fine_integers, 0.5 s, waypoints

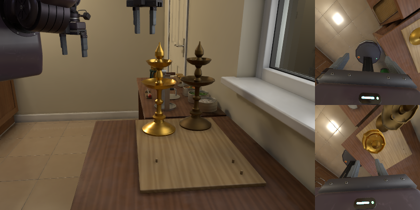R 396 -296 381, 0 0 -100, 11 -99 0, 46. L 373 42 285, 0 0 -100, 0 -100 0, 110. Base. Camera -331 -824 409, 80 52 -31, 55 -84 1
39587,-29616,38080,-31343,-1655,-72,4643,37313,4213,28475,-31392,4,37,11000,0,0,0

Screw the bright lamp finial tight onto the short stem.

35854,-26791,38461,-31075,-4797,-12,4643,37309,4272,28472,-31399,4,16,11000,-10,2,1
